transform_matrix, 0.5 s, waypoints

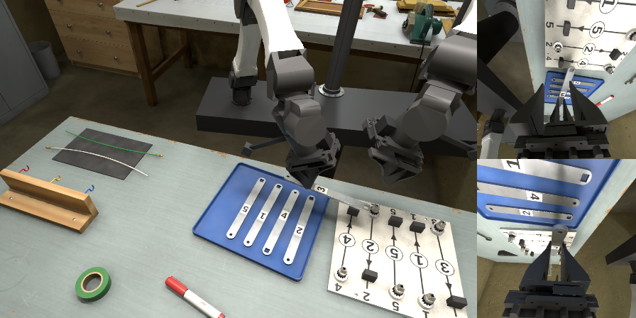R 445 -94 96, 13 55 -82, -97 25 2, 19. L 441 60 144, -2 -35 -94, 100 1 -2, 48. Camera 910 -179 604, -71 -11 -70, -15 99 0
right matrix: -0.212 -0.969 0.126 0.445 -0.796 0.246 0.553 -0.094 -0.567 0.017 -0.823 0.096; gripper: 0.019
left matrix: -0.019 1.000 -0.016 0.441 0.936 0.012 -0.353 0.060 -0.352 -0.022 -0.936 0.144; gripper: 0.048

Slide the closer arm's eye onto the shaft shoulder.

right matrix: -0.003 -1.000 0.018 0.446 -0.768 0.014 0.640 -0.064 -0.640 -0.012 -0.768 0.099; gripper: 0.009
